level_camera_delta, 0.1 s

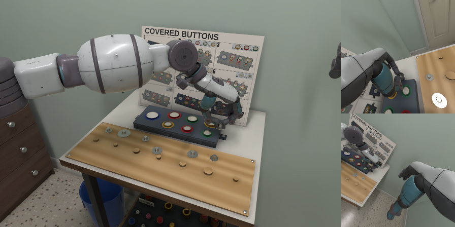R 272 161 307, 0 100 0, 34 0 94, 119, tips 21 -14 152, 30 130 154, 6 130 155. L 154 428 583, 7 100 -1, -100 7 1, 0, tips 24 -43 133, 28 -69 136, 9 -54 81. Camera 486, 0 55 83, 100 1 0

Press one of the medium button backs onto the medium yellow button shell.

R500500500 L488505543500508500501t501490495i501510494m500499499
